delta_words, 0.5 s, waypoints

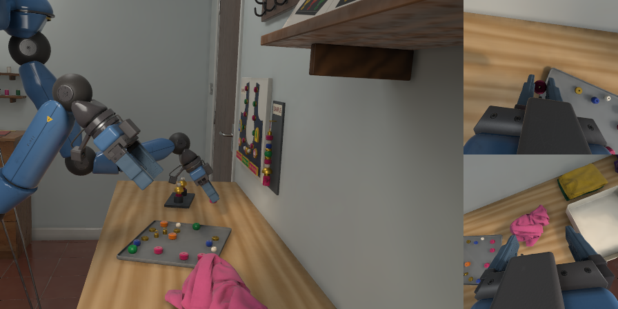R -156 199 889, 70 71 -2, -3 0 -100, 94. L -40 404 1514, 57 82 5, 8 0 -100, 26. Camera 515, 1 16 99, 100 -5 0

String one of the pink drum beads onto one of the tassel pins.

R right 0 L left 85 up 91 away 147 ccw 7 close 25
